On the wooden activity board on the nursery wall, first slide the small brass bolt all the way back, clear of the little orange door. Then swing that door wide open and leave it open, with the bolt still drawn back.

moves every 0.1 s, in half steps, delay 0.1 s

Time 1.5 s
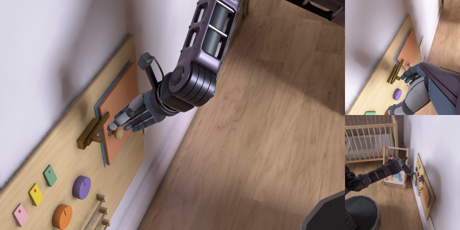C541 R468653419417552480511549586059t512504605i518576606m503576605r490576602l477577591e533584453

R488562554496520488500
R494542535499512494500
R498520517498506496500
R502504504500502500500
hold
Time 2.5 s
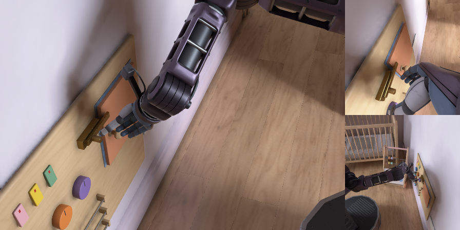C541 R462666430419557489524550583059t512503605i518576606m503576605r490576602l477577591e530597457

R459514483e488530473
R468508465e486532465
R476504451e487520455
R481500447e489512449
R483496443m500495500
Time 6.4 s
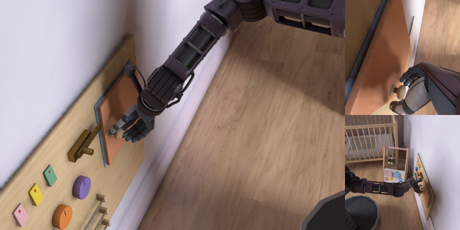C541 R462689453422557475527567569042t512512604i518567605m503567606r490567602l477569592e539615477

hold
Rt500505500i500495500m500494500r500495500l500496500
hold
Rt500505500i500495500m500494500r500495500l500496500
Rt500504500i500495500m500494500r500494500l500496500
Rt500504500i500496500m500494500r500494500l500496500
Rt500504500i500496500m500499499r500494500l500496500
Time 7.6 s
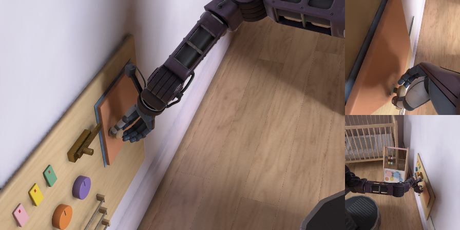C541 R462689453422557475527567569026t513521605i518559606m503561605r490552603l477556592e539615477

Rt502525490i499485495m500491497
Rt501516495i499489497m500493498
Rt502518494i499489497m501492498
R504500500t503520493i499487496m501491497
R511500499500496500500t503523492i499486496m501490497
R520500496500490500500
R534500496500482500500i499487496
R544500497500476500500t503523491
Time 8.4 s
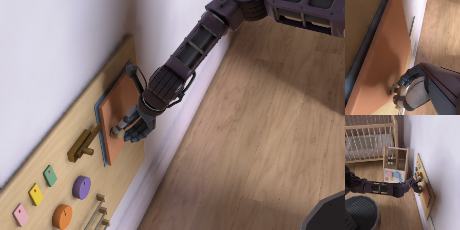C541 R463689452423557472525567570022t512524604i518556605m503560605r490553603l477555592e539615478

R555500500500470500500
R565500504500464500500
R573500509499460498500
R574500515499458498500
R572500520500458500500
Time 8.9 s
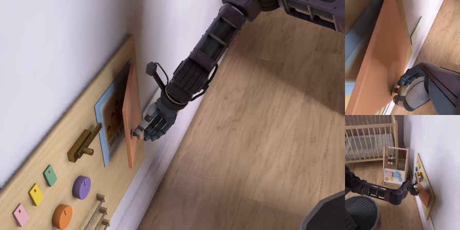C541 R476689452432557454506567574021t511524604i519556605m503560605r490554603l477555592e550615490

R569500527500458500500t505522492r500499499
R568500534500458500500
R565500538500458500500
R562502544502458499500
R557502547501458497500t507522492i498486495m500488496
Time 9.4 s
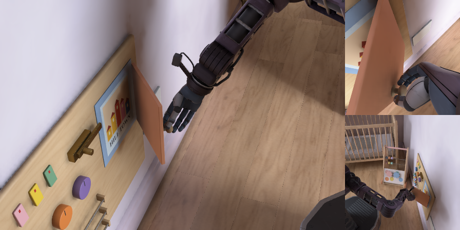C541 R493689458452557433480567572022t511524604i519557605m504561606r489553602l477555592e569617502

R553502553501458497500
R549502558499458498500
R543502563502458499500
R538502566502458499500
R532502569501458497500t508522492
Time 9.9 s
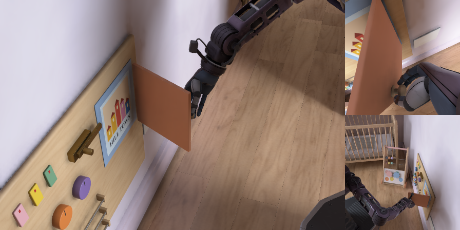C541 R505688470477557421457567561022t511524604i519557605m504561606r489553602l477555592e583616507

R526502570499460498500
R520502567499462498500
R514502560501464497500
R509502550501470497500
R506502540502478499500t510522492
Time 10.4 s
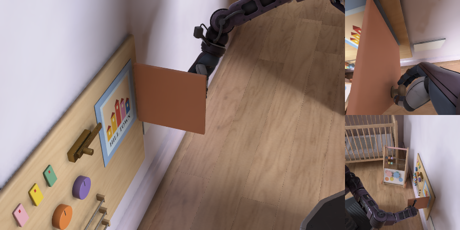C541 R511688485503557418440567544022t511524604i519557605m504562606r489553602l477555592e586619508

R504500525502488499500
R504500512
hold
R506500499501500497500t498514495m500487495r500500501
Rt493512494i499488496m500491497r500501501
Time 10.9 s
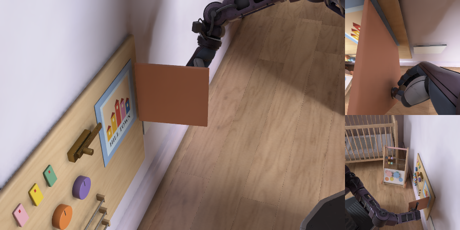C541 R512689491512557419435566537012t523534601i518556605m503561606r489552601l477555592e583620507

Rt493511495
hold
R507500501t494508497i499491498m500493498r501503501l500501500
R508500502t494494501i499501500m500500499r500507501l500507501
R506500503t491478504i499512501m500508500r500517501l499516500
R506502503t491473503i500515500m500509499l499517500
R505500504t492474502i500514500m500510500r501512500l500511499
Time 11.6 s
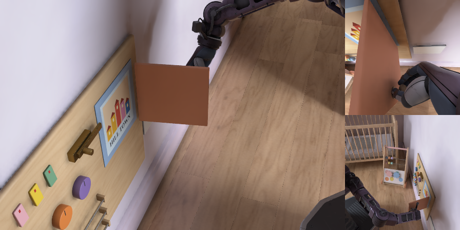C541 R512689491513558419435566537021t519528603i518560605m503564605r489559602l476563593e583620507

R502498504t497488500i500507500m500505500r501507500l501505499
R501496511t499496500i500502500
R502494521t500501500r500502500
R504484534
R506470540
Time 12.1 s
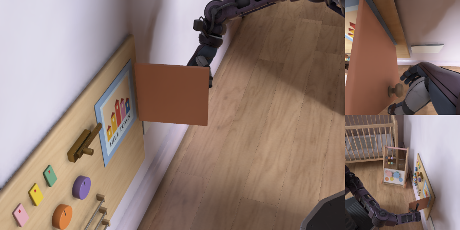C541 R513688494513557419436567537054t513506605i518573605m503572605r490572602l477574592e583620507

R507454544
R509442543
R508438536
R506440528
R503456519
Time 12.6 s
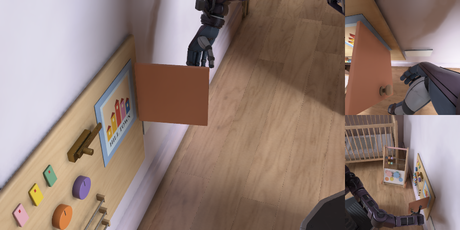C541 R515678504512557419436567537053t513506605i518572605m503572605r490572602l477574592e585619508

R502476508
hold
hold
hold
hold
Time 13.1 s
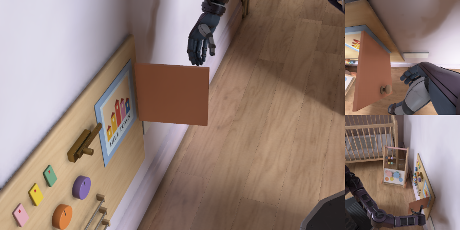C541 R515673506513557419436567537053t513506605i518572605m503572605r490572602l477574592e586618508

hold
R499500498
hold
hold
R499498498
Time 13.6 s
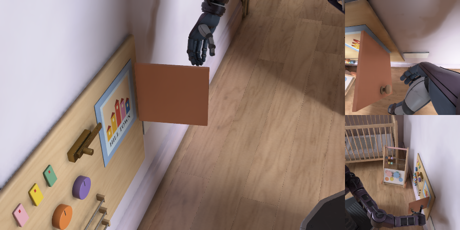C541 R515673506513557419436567537053t513506605i518572605m503572605r490572602l477574592e586618508

hold
hold
hold
hold
hold
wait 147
done
